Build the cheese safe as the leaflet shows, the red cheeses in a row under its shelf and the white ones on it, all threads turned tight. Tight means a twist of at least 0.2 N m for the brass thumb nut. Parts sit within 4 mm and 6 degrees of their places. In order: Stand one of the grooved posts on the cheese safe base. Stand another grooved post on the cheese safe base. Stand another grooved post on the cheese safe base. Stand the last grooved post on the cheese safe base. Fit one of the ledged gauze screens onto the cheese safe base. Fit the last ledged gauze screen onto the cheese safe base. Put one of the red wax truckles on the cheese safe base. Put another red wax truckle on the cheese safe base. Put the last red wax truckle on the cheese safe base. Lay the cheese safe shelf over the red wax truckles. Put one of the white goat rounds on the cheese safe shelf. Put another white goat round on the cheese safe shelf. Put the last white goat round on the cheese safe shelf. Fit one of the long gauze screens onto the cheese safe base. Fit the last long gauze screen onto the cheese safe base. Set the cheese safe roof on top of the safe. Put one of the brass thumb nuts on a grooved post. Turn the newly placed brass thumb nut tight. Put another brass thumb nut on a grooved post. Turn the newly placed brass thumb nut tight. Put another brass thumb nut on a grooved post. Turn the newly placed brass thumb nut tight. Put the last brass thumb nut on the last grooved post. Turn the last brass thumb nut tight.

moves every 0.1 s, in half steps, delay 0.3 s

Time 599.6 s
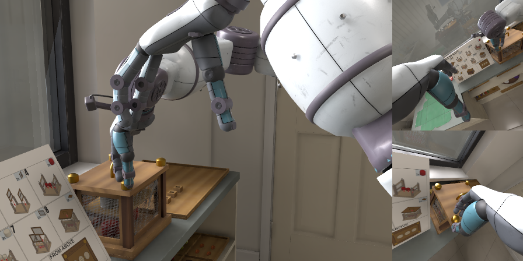C514 R463588509503600498471503596029t521533653i533582655m509583655e527524581 L494536415500600500595500468119t521514652i530370654m506370654e576562352

R572456587500452500500t501499500i500501500m500501500e575378614
R580456590499446498500e580420634
R580460590501444497500t500499500e583460645
R576458592502442499500i500501500e592476646
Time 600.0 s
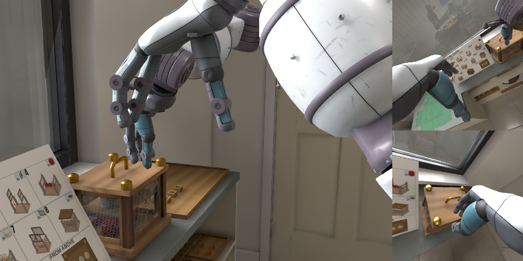C514 R475579524502600499447502585029t521533653i534582655m509582654e538502603 L494536415500600500595500468119t521514652i530370654m506370654e576562353

R573462589500444500500m500501500e599492643
R571462584500452500500e602498629
R562466574500460500500e597506610
R549472558500472500500e579510582
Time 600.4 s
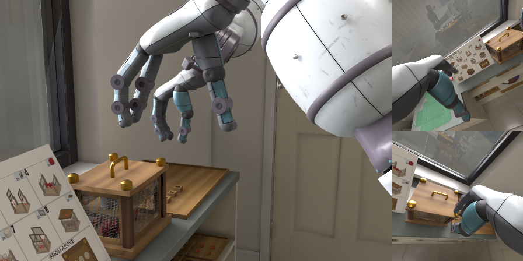C514 R490572541502600501419501559030t521532653i534583655m509583654e552496626 L494536415500600500595500468119t521514652i530370654m506370654e577562352

R533482538499484498500e554510554
R515492520499492498500
hold
hold
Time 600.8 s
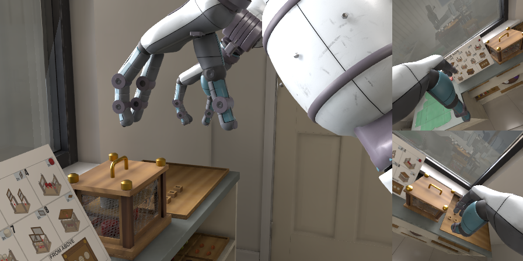C514 R502565556500600501407500536031t521532653i534584655m509584654e573497649 L495536415500600500595500468119t521514652i530370654m506370654e577562352

hold
hold
hold
hold
